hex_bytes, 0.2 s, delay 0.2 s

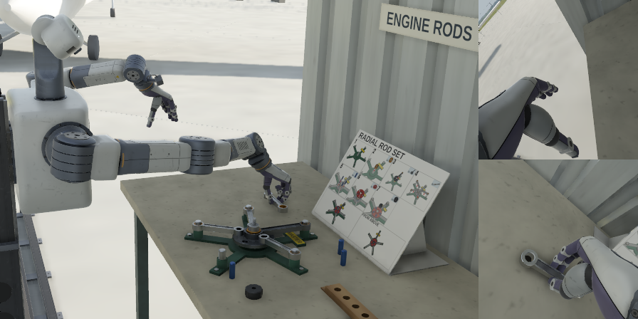R 144 780 1925, 0 100 0, 93 0 36, 13, tips 15 32 124, 24 60 125, 6 60 125, -10 40 65, -22 39 59. L -249 595 2164, 0 100 0, -68 0 -74, 96, tips 15 12 123, 21 -106 124, 4 -106 125, -13 -107 122, -28 -104 102. Base. Camera 796, 1 32 95, 100 -3 0

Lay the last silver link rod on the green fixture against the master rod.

8037FF6F8800800800FFF7F47F78098008008008008008008017FF7DF80080D7EC800800800800800800000800800800800800800800800800800800800800800800800800800
